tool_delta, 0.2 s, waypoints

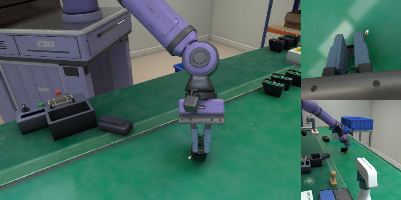R 92 356 389, -5 86 -51, -98 5 17, 13. Camera 413, -3 51 86, 100 5 0

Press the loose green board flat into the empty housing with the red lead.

R500501499501501505494
